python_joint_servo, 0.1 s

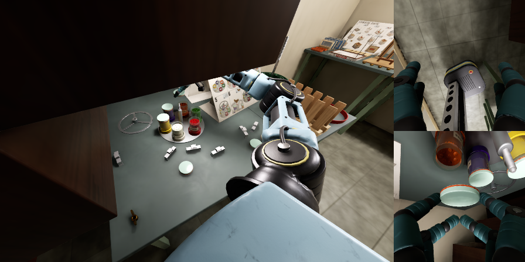R joints 65 75 -52 86 -92 63 82, 596 -443 177, 62 17 -77, -26 96 0, 51, tips 19 -33 131, 19 35 131, -19 8 125, -19 -8 125. L joints 88 133 -79 130 -82 96 -33, 203 498 132, 0 0 -100, 87 -50 0, 112, tips 19 66 131, 19 -66 131, -19 -66 131, -19 66 131. Torso joints 594. Base. Head -47 46. Camera 106 -59 516, 47 -51 -72, -73 -68 0
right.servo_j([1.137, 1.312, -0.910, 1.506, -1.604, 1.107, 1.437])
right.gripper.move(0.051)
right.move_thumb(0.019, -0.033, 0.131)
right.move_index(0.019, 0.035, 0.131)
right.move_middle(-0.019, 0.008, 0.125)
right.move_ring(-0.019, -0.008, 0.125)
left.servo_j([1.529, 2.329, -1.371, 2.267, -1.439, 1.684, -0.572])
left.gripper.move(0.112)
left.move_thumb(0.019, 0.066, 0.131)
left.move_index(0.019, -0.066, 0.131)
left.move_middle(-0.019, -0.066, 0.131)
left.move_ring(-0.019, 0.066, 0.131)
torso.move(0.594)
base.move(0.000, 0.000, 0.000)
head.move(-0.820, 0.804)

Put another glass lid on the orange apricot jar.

right.servo_j([1.071, 1.324, -0.934, 1.471, -1.613, 1.018, 1.431])
right.gripper.move(0.037)
right.move_thumb(0.019, -0.014, 0.127)
right.move_index(0.019, 0.008, 0.124)
right.move_ring(-0.019, -0.007, 0.125)
head.move(-0.818, 0.803)
